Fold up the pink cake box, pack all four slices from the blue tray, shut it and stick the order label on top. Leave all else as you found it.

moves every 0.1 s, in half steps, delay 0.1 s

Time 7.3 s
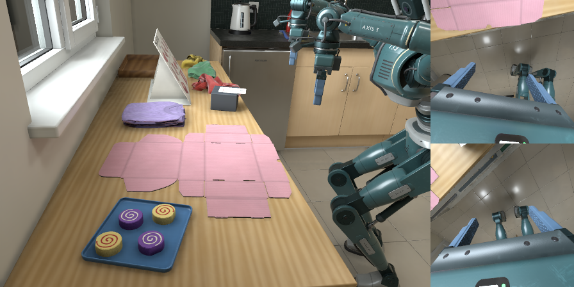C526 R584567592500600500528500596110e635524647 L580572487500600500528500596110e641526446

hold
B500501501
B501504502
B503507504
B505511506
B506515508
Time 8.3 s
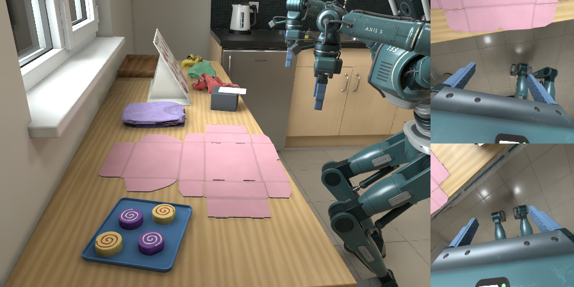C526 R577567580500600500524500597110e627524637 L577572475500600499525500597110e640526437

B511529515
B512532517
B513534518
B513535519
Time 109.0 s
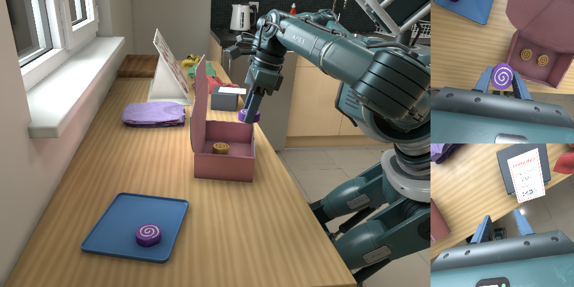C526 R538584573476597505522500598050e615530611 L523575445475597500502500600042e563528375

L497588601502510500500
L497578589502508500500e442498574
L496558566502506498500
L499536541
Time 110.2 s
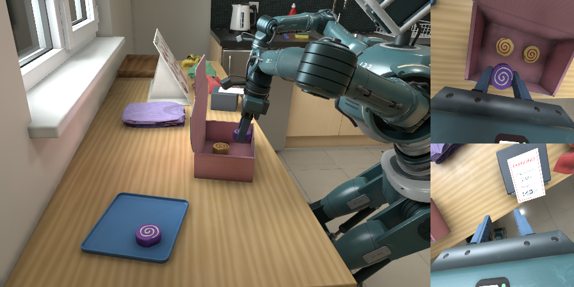C526 R538584573476597505522500598050e615530611 L522599466476597502509500600042e548530392

L500576500e484526512
L502572500
L500558500
L500542500
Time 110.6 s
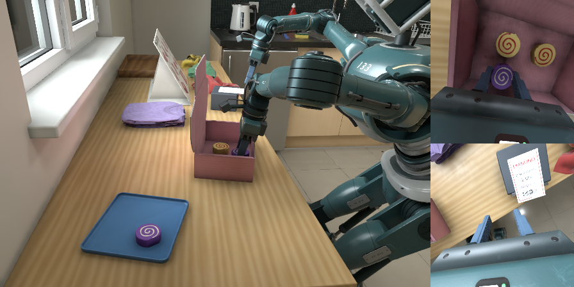C526 R538584573476597505522500598050e615530611 L522614466476597502509500600042e544536394

L500524500
L500510500
hold
L500500500
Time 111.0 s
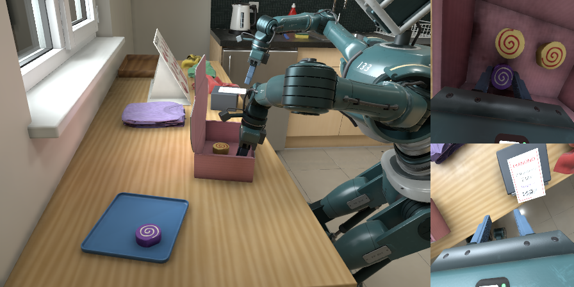C526 R538584573476597505522500598050e615530611 L522617466476597502509500600042e544538394

hold
L500500500500500500524
hold
hold
hold
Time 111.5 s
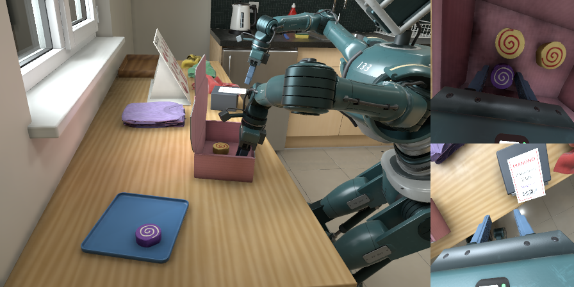C526 R538584573476597505522500598050e615530611 L522617466476597502509500600066e544538394

hold
hold
L500492500
L500456500
L500418500
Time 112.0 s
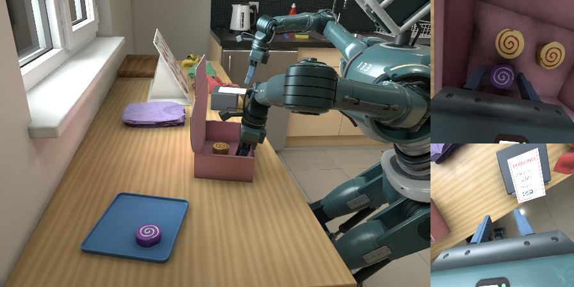C526 R538584573476597505522500598050e615530611 L522613466476597502509500600066e544537394

L500400500e522454489
L499406496e523456491
L496442482500496500500
L491482461500490500500
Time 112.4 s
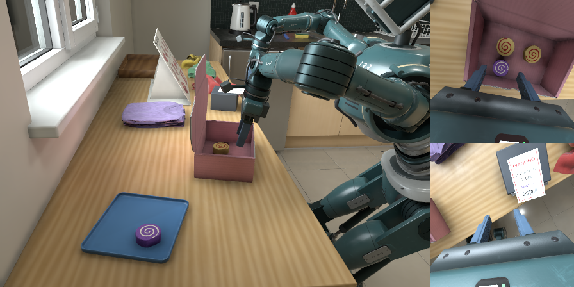C526 R538584573476597505522500598050e615530611 L522595465476597502508500600066e548529392

L486498425498482500500
L482498398498476500500
L478498380500472500500e562526419
L475500375500470500500
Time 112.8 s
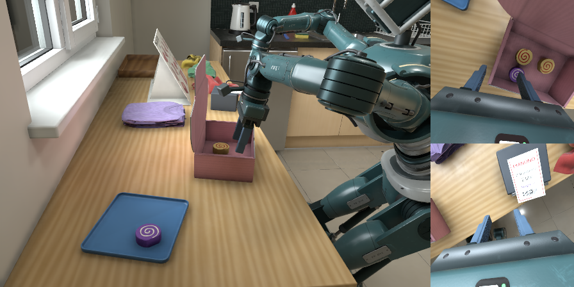C526 R538584573476597505522500598050e615530611 L519594447476597498493500600066e555532380

L470498380498470500500
L462498383498472500500
L443498390498472500500
L427500401498474500500e512512489
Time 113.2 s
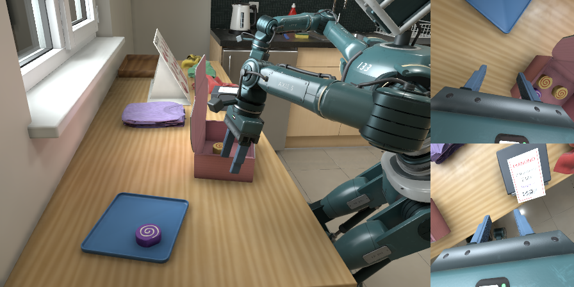C526 R538584573476597505522500598050e615530611 L510594418477597493469500595066e570541364

L414500408498476500500e497498503
L409498411498478500500e484492512
L407498412498478500500e474490520
L405498412498478502500e465490528
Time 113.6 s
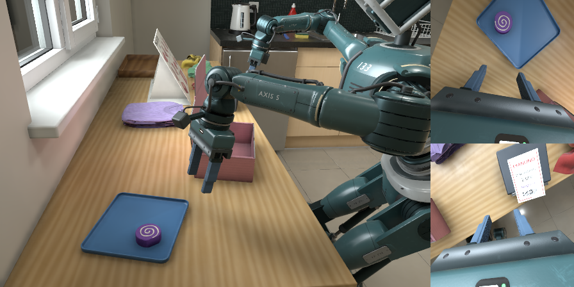C526 R538584573476597505522500598050e615530611 L493594401479597489455500589066e569541365

L410504417498478502500
L418512424498480502500
L436538442500484502500
L457560464498490502500
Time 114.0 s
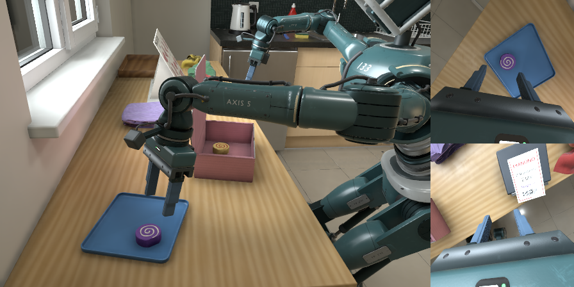C526 R538584573476597505522500598050e615530611 L474597382481597486441500580066e558541374

L478560484
L491548498
L498526502500500500500
hold
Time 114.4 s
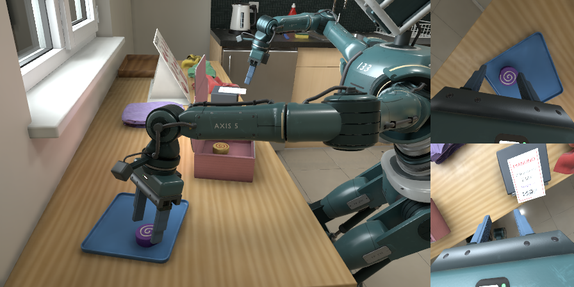C526 R538584573476597505522500598050e615530611 L472607380481597485439500580066e556545375

L500500502
hold
hold
hold
L499500504500508500500
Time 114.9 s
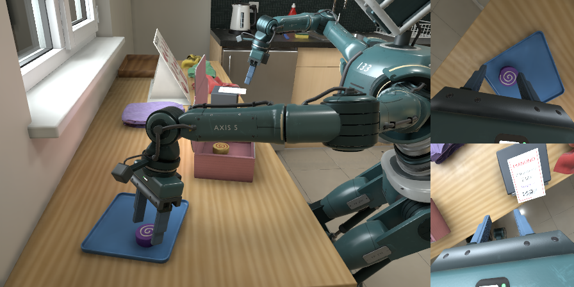C526 R538584573476597505522500598050e615530611 L472607380481597485439500579066e556545375

L497500507500518500500
L496500511500532500500e505496497
L498500517500544502500e507498492
L496498519500548502500e508502492
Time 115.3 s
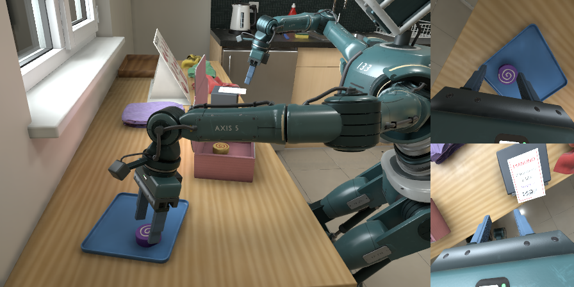C526 R538584573476597505522500598050e615530611 L471607382478597490459500591066e557545374

L498500517500548500500e503506495
L499500513500536500500e502502498
L498500509500522500500
L499500504500512500500
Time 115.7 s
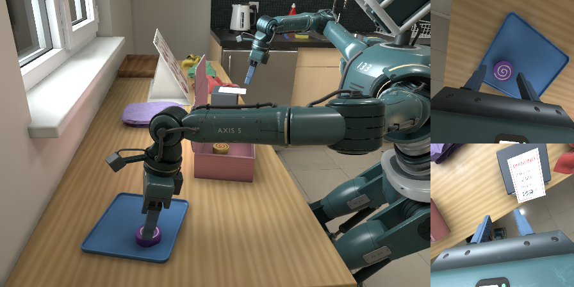C526 R538585573476597505522500598050e615530611 L471607385476597496484500599066e557546373

hold
L500500500
hold
L500502500
L500510500
L500520500
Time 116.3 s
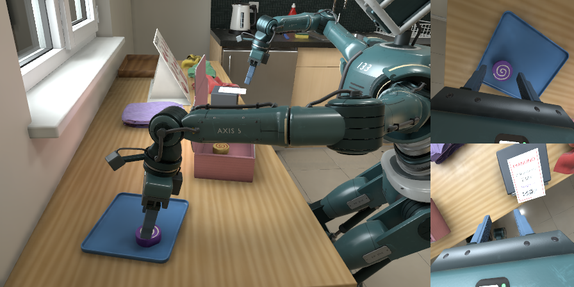C526 R538584573476597505522500598050e615530611 L471608386476597497487500599066e557546374

L498532502
L498538502
L498534502
L498526500
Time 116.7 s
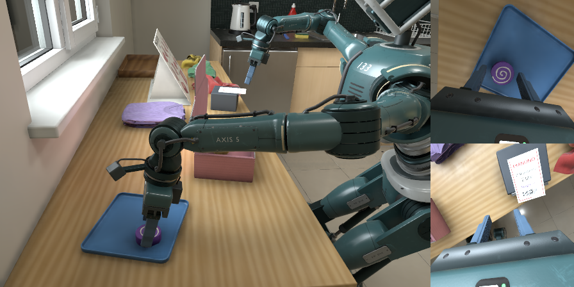C526 R538584573476597505522500598050e615530611 L470615386476597497487500599066e556549374

L498514500
hold
hold
L500502500500500500496
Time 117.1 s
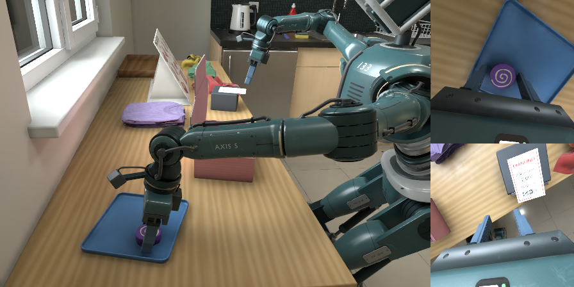C526 R538584573476597505522500598050e615530611 L470617386476597497487500599066e556549374

hold
L500502500500500500496
hold
L500502500500500500496
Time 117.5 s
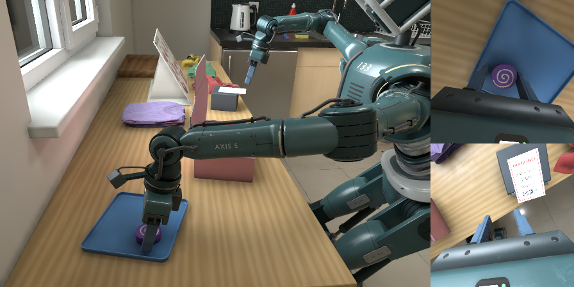C526 R538584573476597505522500598050e615530611 L470617386476597496487501599060e556549374

hold
L500502502502500500496
hold
L500502500500500500496
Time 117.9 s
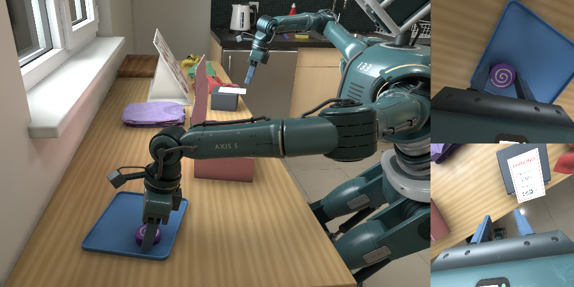C526 R538584573476597505522500598050e615530611 L470617386476597497487500599052e556549374

hold
hold
L500502500500500500496
hold
L500502500502500500496
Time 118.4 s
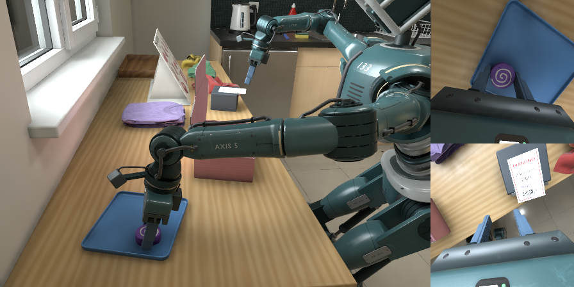C526 R538584573476597505522500598050e615530611 L470617386476597496487501599049e556549374

hold
L500502500500500500496
hold
L500502500500500500496
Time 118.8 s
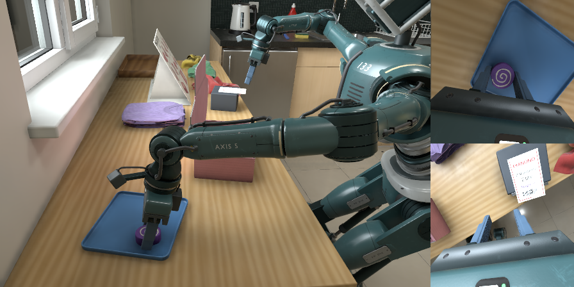C526 R538584573476597505522500598050e615530611 L470617386476597496487500599046e556549374

L500490502
L500466502500500500496
L498446500
L500442500500500500496e506478499
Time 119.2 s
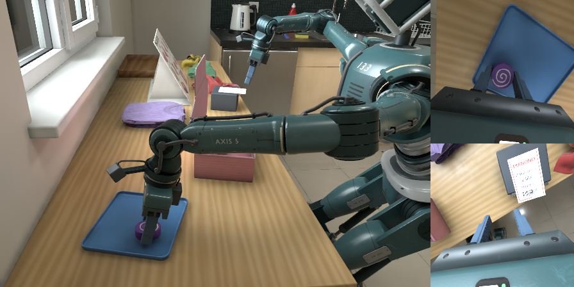C526 R538584573476597505522500598050e615530611 L470611386476597496487500599044e557547374

L500446500e504474501
L500452500
L506446507500500500497
L517434521500502500500
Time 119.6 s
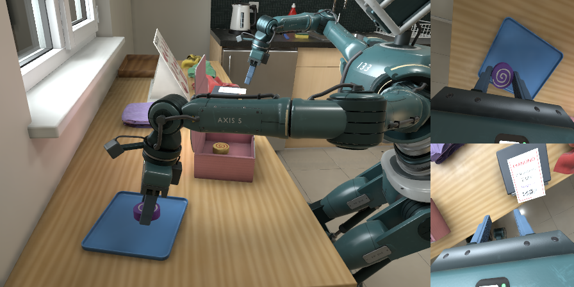C526 R538584573476597505522500598050e615530611 L471599387476597497487500599043e558543374

L538434543500504500500
L562452566500504500500
L576468584500504500500
L584474592502506498500e527488482
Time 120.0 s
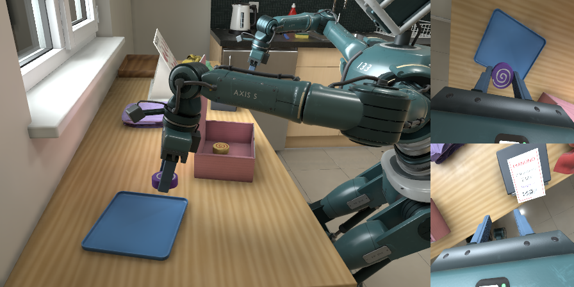C526 R538584573476597505522500598050e615530611 L483588400475597497490500599042e564540369

L586478594502506498500e520484489
L586480596502506498500
L586480596502506498500
L586480596502506498500
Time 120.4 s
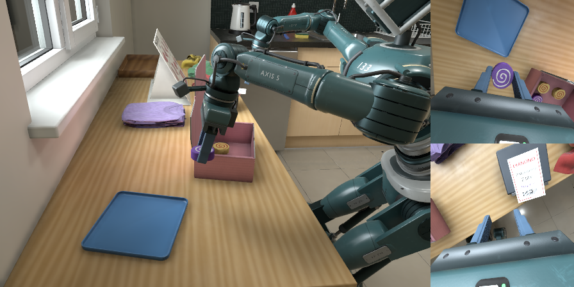C526 R538584573476597505522500598050e615530611 L499584418475597498494500600042e567538367

L579486599500508498500
L566498606500508498500e469464537
L549512614502506498500e455458557
L537524621502506498500e444464572
